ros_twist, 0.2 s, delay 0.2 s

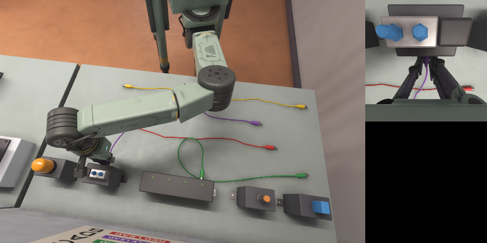R 618 -425 63, 8 -3 -100, -38 -92 0, 14. Base. Camera 793 -204 677, -37 8 -93, 24 97 -1

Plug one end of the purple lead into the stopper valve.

twist: {linear: {x: -0.002, y: 0.001, z: 0.007}, angular: {x: 0.00, y: 0.00, z: 0.02}}
gripper: {position: 0.030}
cmd_vel: {linear: {x: -0.001, y: 0.001}, angular: {z: 0.00}}
